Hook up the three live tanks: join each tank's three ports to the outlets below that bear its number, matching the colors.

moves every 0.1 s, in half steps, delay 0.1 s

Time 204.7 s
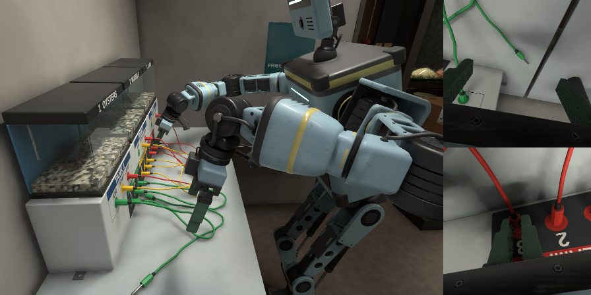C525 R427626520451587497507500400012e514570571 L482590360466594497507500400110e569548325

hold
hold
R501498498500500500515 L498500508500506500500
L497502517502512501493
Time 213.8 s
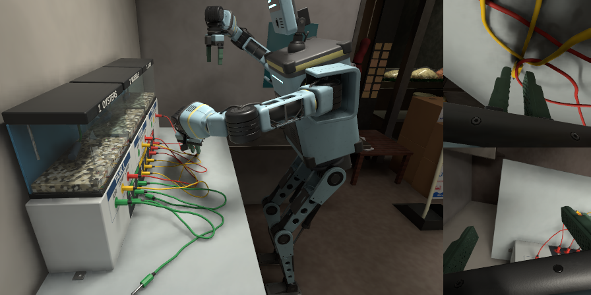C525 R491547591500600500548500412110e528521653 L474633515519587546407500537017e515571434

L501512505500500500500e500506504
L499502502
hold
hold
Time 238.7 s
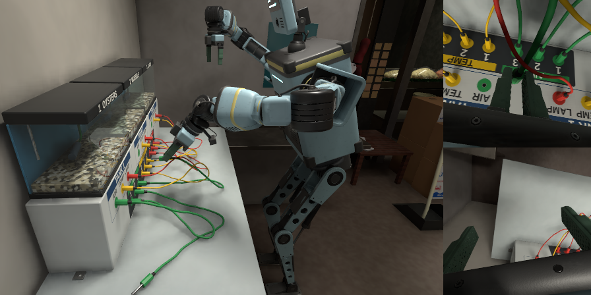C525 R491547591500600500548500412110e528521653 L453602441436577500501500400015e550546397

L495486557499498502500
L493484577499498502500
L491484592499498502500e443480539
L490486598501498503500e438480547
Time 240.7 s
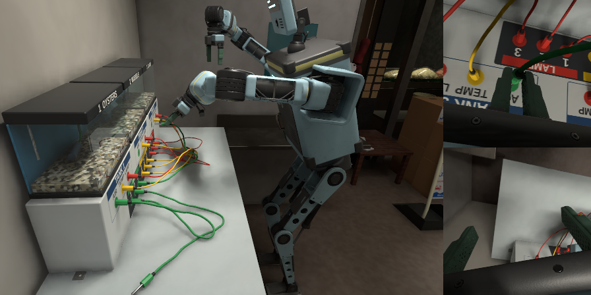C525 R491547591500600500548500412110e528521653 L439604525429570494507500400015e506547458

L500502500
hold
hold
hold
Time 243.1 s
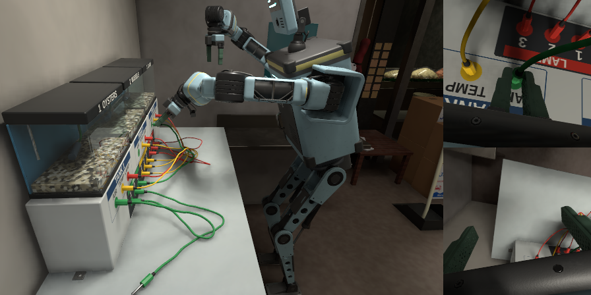C525 R491547591500600500548500412110e528521653 L430603524429570494508500400015e505549461

hold
hold
L485500498499500502500
L479500497500500500500e498494511
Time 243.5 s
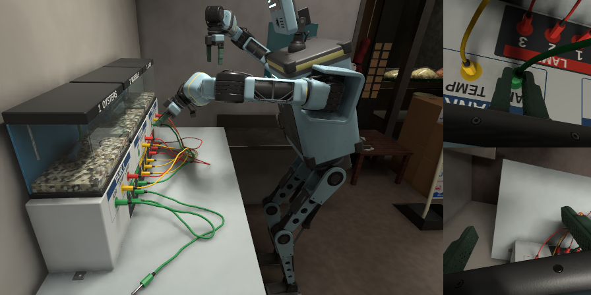C525 R492547591500600500548500412110e528521653 L429603524428570494508500400015e505549461

L470500496e498498511
L462500494
L462500494
L465500493500500504500
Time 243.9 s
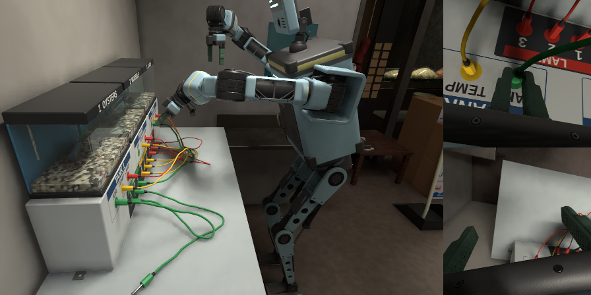C525 R493546591500600500548500412110e528521653 L429603524430571494508500400015e505548462

L480500495
L492500498
L495500497
hold
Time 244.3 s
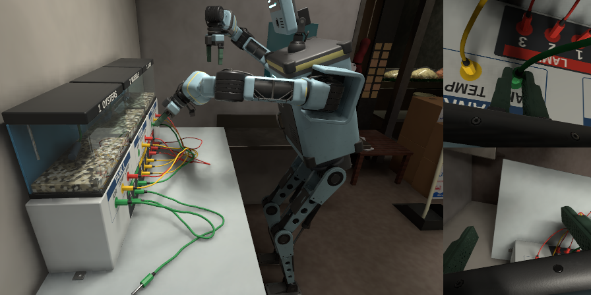C525 R491547591500600500548500412110e528521653 L429603524430571494508500400015e505548462

hold
L494500499501500503500
L492500498
L488500497
L483500497500500500500
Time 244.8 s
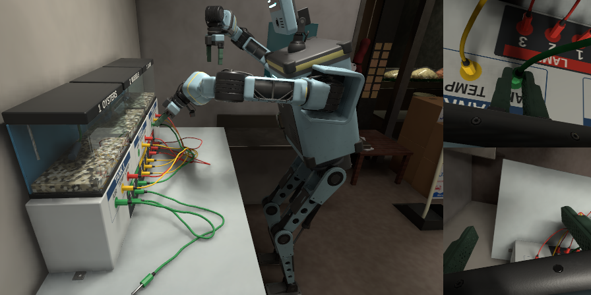C525 R492547591500600500548500412110e528521653 L429603524429571495508500400015e505548461

L475500495
L468500495
L462500494
L455502495
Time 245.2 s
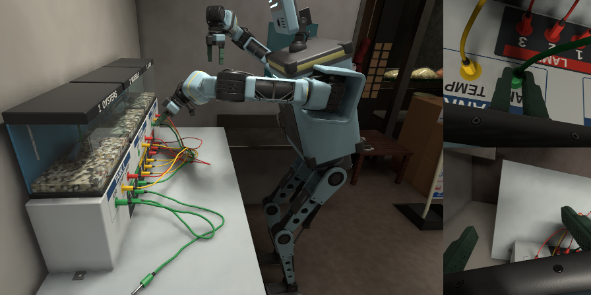C525 R493546591500600500548500412110e528521653 L429603524431572495507500400015e505549462

L456502493
L465500493
L484500495
L501500498e502490489
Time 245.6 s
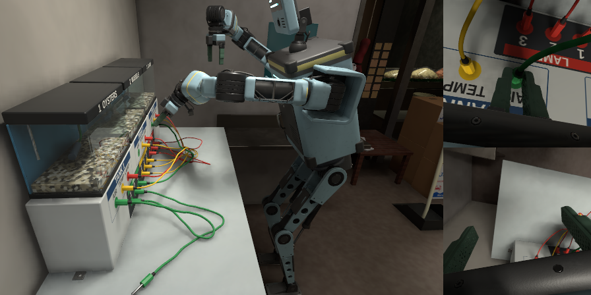C525 R493546591500600500548500412110e528521653 L428603524432573494508500400015e505549463

L504500498
hold
L503500499
hold
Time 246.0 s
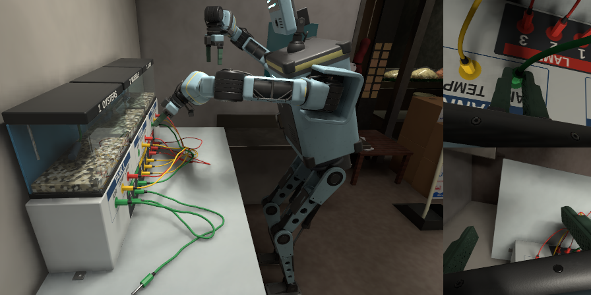C525 R491547592500600500547500412110e528521653 L428603524430571495507500400015e505548461

L503500499500498500513
L501500498
L501498498
L509488501
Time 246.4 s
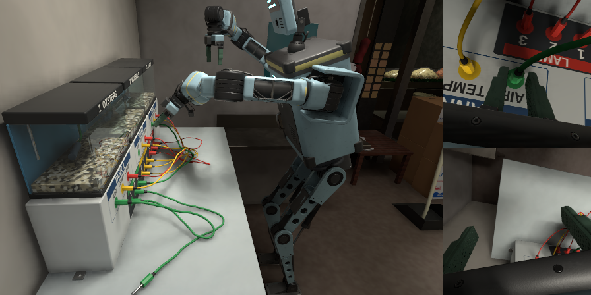C525 R491547591500600500548500412110e528521653 L428603524430571495508501400028e505548462

L523476497
L537466473500496500500
L546466444499490497500
L541478417500486496500e519474430
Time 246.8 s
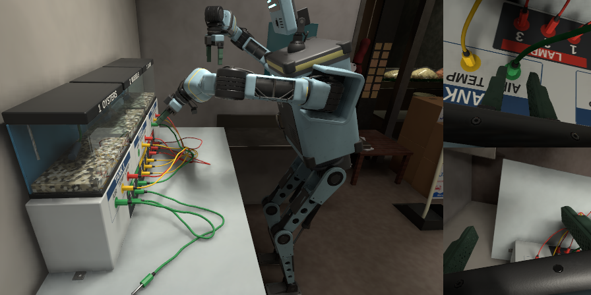C525 R491547592500600500548500412110e528521653 L432599521430571494509500400028e506545457

L531494398501484494500e524482422
L525502389501482494500e528494419
L525504389501482494500e531494426
L524500391501482494500
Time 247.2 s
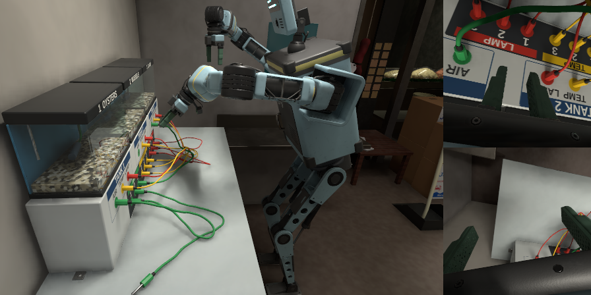C525 R491547591500600500548500412110e528521653 L440596501433573486520500402028e511541441

L524502391500482496500
L525504392500482496500
L525502392501482494500e545498434
L524500394501482494500e546496441
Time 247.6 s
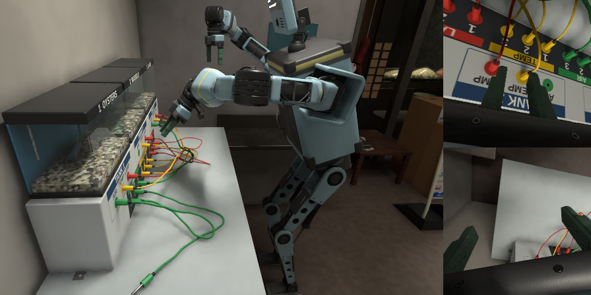C525 R491547591500600500548500412110e528521653 L445596477438576478533500406028e520541425

L524500394501482494500e550500441
L524500394502482497500e553502445
L524502394502482497500e552508449
L524502394503482495500e556506451
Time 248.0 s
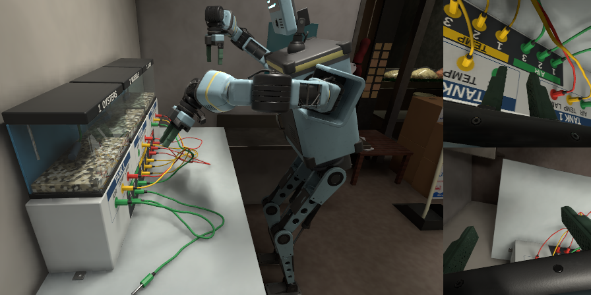C525 R491547591500600500548500412110e528521653 L450597453444578472546500411028e531541411

L524502394503482495500e556506456
L524500394502482497500e553510461
L525502392503482495500e553512464
L524502394503482495500e550510469
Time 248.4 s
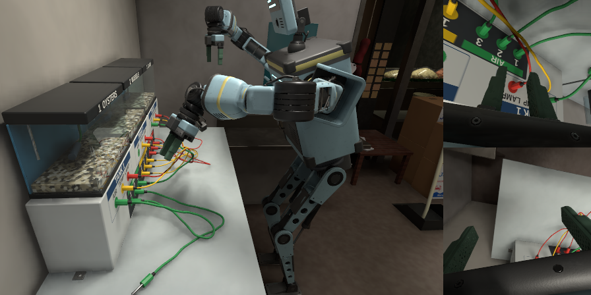C525 R491547591500600500548500412110e528521653 L455597430451581467557501418028e543543401

L523498393502482497500e547506474
L524502394502484497500e543506478
L524500394502484497500
L526502395503482495500
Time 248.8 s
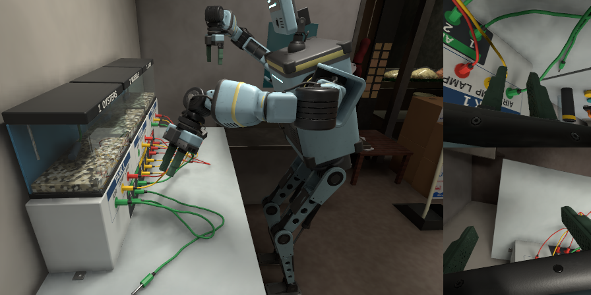C525 R491547591500600500548500412110e528521653 L460597406458583463567500426028e553545395

L523504396503482495500
L517518399504484498500
L513536401503484499500
L503556414501486498500
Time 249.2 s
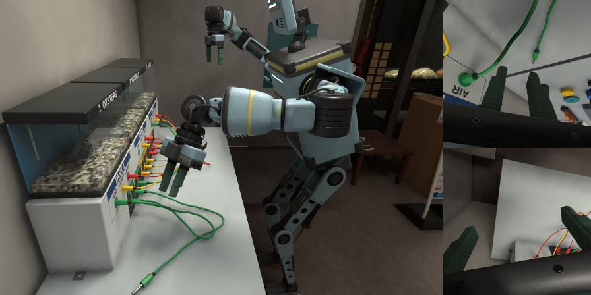C525 R491547591500600500548500412110e528521653 L465599383466585460576500435028e560548392

L496572426501488498500e480512507
L490578437501490498500
L488572445501492498500
L490558462
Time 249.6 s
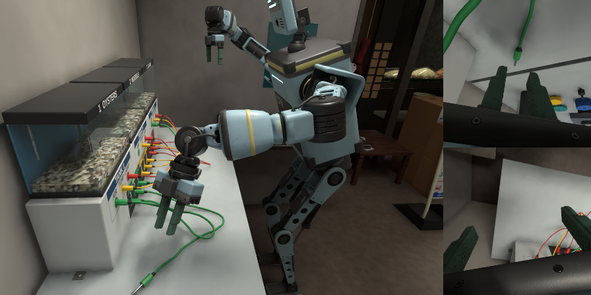C525 R491547591500600500548500412110e528521653 L464615365472586458583500444028e554552395

L490540478500498500500
L493520492
hold
hold
